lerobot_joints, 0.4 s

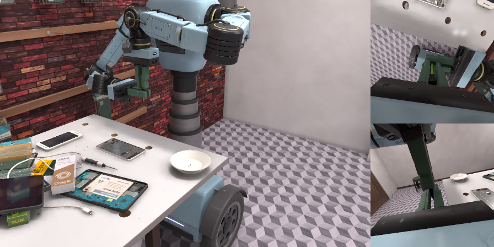R joints 26 30 -54 113 -66 36 -70, 325 70 118, -5 100 1, 100 5 -1, 8. L joints 84 26 -79 122 90 -100 -83, 325 61 150, 0 0 -100, 5 -100 0, 14. Torso joints 193. Camera 1041 752 427, -75 -54 -39, -58 81 0
{"right_j1.pos": 26.3, "right_j2.pos": 30.3, "right_j3.pos": -53.6, "right_j4.pos": 112.5, "right_j5.pos": -66.4, "right_j6.pos": 35.9, "right_j7.pos": -69.8, "right_grip.pos": 7, "left_j1.pos": 84.0, "left_j2.pos": 26.4, "left_j3.pos": -78.9, "left_j4.pos": 121.7, "left_j5.pos": 90.0, "left_j6.pos": -99.9, "left_j7.pos": -82.6, "left_grip.pos": 13, "t1.pos": 193.4}

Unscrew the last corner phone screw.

{"right_j1.pos": 26.3, "right_j2.pos": 30.3, "right_j3.pos": -53.6, "right_j4.pos": 112.5, "right_j5.pos": -66.4, "right_j6.pos": 35.9, "right_j7.pos": -69.8, "right_grip.pos": 25, "left_j1.pos": 84.0, "left_j2.pos": 26.7, "left_j3.pos": -78.8, "left_j4.pos": 121.9, "left_j5.pos": 90.1, "left_j6.pos": -99.9, "left_j7.pos": -82.7, "left_grip.pos": 0, "t1.pos": 193.4}
